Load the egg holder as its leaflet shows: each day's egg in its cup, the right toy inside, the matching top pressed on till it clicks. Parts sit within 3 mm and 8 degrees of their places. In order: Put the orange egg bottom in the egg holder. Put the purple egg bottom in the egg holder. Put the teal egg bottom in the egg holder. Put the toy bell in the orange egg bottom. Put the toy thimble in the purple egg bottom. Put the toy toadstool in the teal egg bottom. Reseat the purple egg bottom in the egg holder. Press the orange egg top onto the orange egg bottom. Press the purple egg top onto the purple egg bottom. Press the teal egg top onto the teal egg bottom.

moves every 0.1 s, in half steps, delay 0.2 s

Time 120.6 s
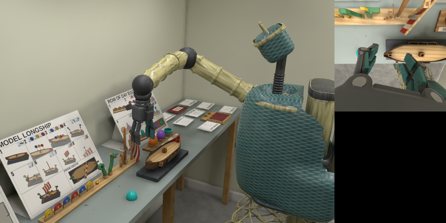C519 R474643564501600501570499571069e523576671

R478520399
R481538406
R483556415
R484576432
R488586451
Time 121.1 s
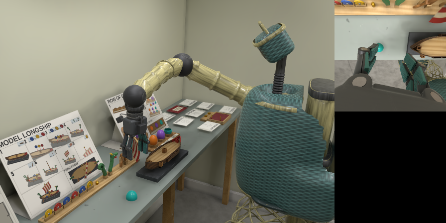C519 R469650537501600501570499571069e516582644

R492580475e486538474
R495566488e491528487
R497544497e495518497
R500530498
R500518502
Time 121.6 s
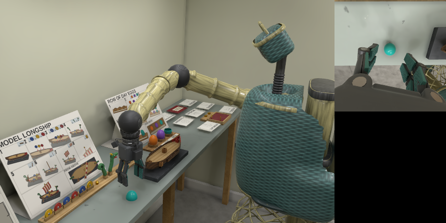C519 R467670527500600500570500571069e513592636

R500510502
hold
R500502500
hold
hold
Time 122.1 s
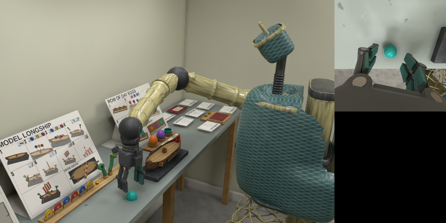C519 R467673527500600500570500571069e512593636

hold
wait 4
R502516500500500500490
R502536500
R502548500
R500548502
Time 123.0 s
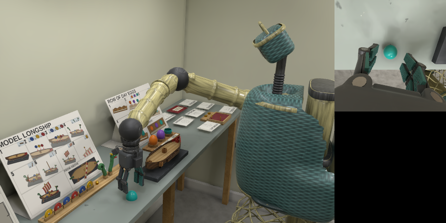C519 R467679527500600500570500571059e512595636

R500534500
R500520500
hold
hold
R500500500500500500480
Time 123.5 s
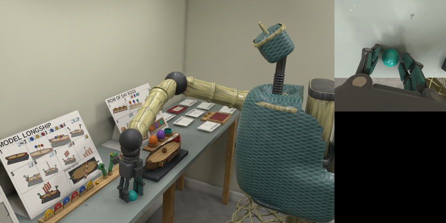C519 R467685527500600500570500571059e511599636

hold
hold
hold
hold
hold
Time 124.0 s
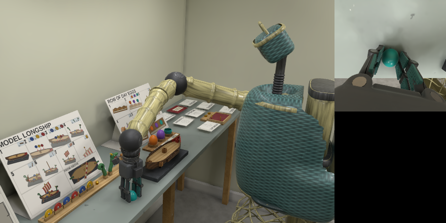C519 R467685527500600500570500571041e511599636

R502478500
R501454502
R504426507
R507410514
R515404531e520442536
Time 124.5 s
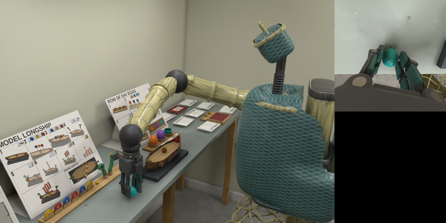C519 R467676528500600500570500571041e512595638

R525410548e521442553
R534428571e522450576
R540454587e524462593
R544476596e526472602
R544492600e527482604
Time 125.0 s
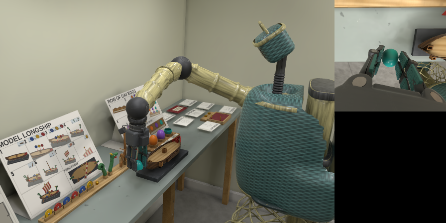C519 R474655543499600500570501571041e518581655

R544500602e529488603
R543502604e533492604
R541502606e538494603
R539504605
R535504606
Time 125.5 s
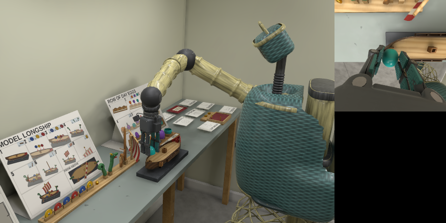C519 R487654574499600500570501571041e526577683

R533504605
R530502607
R530502607
R528504608
R525504610
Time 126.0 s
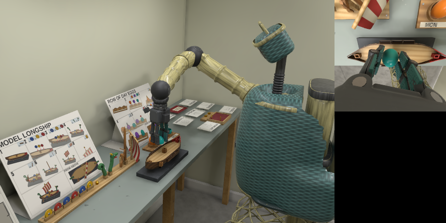C519 R494655600499600500570501571041e540577710

R522502609
R519502610
R519504610
R517502612
R515502611
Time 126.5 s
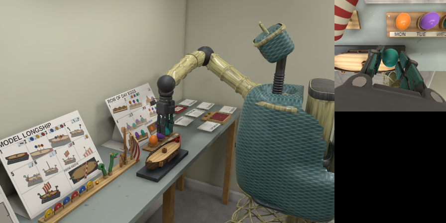C519 R500655630500600500570501571041e559581734

R513502611e578530566
R509504608
R509504610
R507506609
R506512605
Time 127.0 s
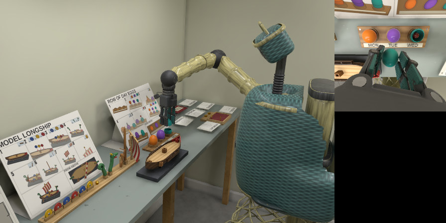C519 R502656660500600499570500571041e581589751

R505524586
R503532561
R500532533
R498524514
R499518504
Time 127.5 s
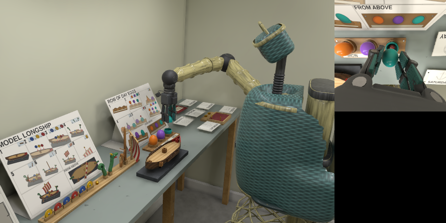C519 R503662680500600500570500571041e594595759

R500512500
hold
hold
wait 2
R500500500
hold
